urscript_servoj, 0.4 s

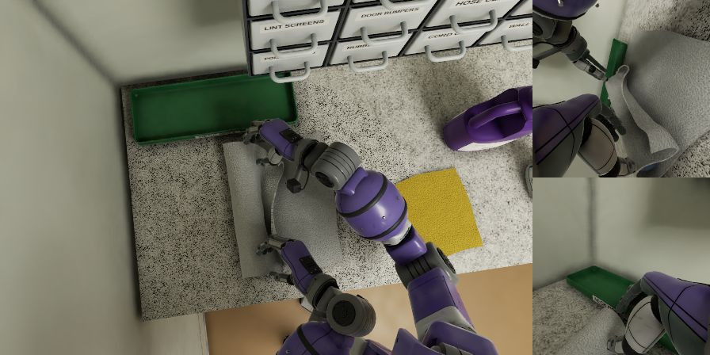R joints 3 24 36 110 37 -61 28, 414 -463 89, 42 28 -87, 73 -67 13, 37, tips 15 20 124, 21 73 125, 4 71 125, -13 71 122. L joints 55 -19 -97 92 -10 -97 26, 294 -246 87, 57 34 -75, -51 86 0, 37, tips 15 -20 124, 21 -73 125, 4 -71 125, -13 -71 122. Torso joints 512. Base. Camera 329 -286 951, 5 -15 -99, -94 -35 1
servoj([0.0585, 0.4250, 0.6238, 1.9194, 0.6429, -1.0704, 0.4805]) # right
rq_move(157) # right
set_thumb([0.015, 0.020, 0.124]) # right
set_index([0.021, 0.073, 0.125]) # right
set_middle([0.004, 0.071, 0.125]) # right
set_ring([-0.013, 0.071, 0.122]) # right
servoj([0.9601, -0.3352, -1.6853, 1.5972, -0.1725, -1.6926, 0.4489]) # left
rq_move(157) # left
set_thumb([0.015, -0.020, 0.124]) # left
set_index([0.021, -0.073, 0.125]) # left
set_middle([0.004, -0.071, 0.125]) # left
set_ring([-0.013, -0.071, 0.122]) # left
set_torso([0.512])
set_base([0.000, 0.000, 0.0000])

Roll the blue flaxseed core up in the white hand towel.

servoj([0.0150, 0.4811, 0.6087, 2.0215, 0.6873, -1.1037, 0.4109]) # right
rq_move(143) # right
set_thumb([0.015, 0.018, 0.124]) # right
set_index([0.021, 0.075, 0.125]) # right
set_middle([0.004, 0.076, 0.125]) # right
set_ring([-0.012, 0.076, 0.121]) # right
servoj([0.9140, -0.2958, -1.5921, 1.7457, -0.2015, -1.7681, 0.3601]) # left
rq_move(142) # left
set_thumb([0.015, -0.018, 0.124]) # left
set_index([0.021, -0.076, 0.125]) # left
set_middle([0.004, -0.075, 0.124]) # left
set_ring([-0.012, -0.076, 0.121]) # left
